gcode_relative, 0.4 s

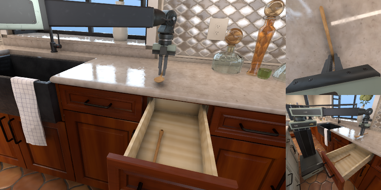R 674 625 947, -1 0 -100, 100 1 -1, 10. Camera 771 -211 1201, -20 88 -42, 97 24 4

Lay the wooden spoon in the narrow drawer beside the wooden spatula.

G91 G1 X0.1 Y0.0 Z1.3 A0.0 B0.0 C0.0 S0.0
